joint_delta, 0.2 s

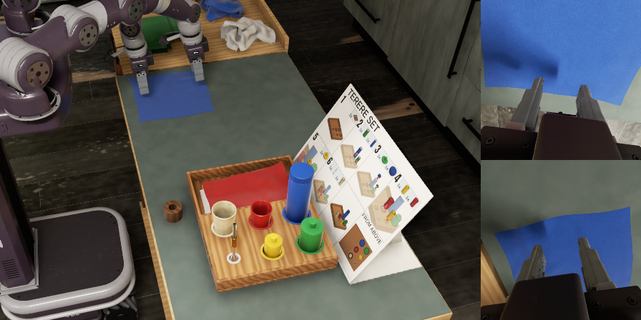R joints -38 82 -2 44 -5 51 41, 531 160 73, 11 1 -99, 0 -100 -1, 46. L joints -6 16 67 89 -4 4 10, 353 159 53, 7 0 -100, -1 -100 0, 46. Torso joints 721. Base. Camera 232 -1383 1158, 20 70 -68, 96 -26 2

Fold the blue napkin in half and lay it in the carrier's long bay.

R501498501503500497499500 B500500500
